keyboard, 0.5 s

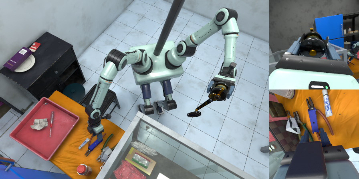R -183 1090 255, 1 92 -39, -68 29 67, 40. L 416 699 372, -59 -35 -73, -81 34 48, 76. Camera 1158, 4 88 47, 100 -4 0

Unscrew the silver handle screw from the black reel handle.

R> f37 s13 e1 j1 x3 L> x39
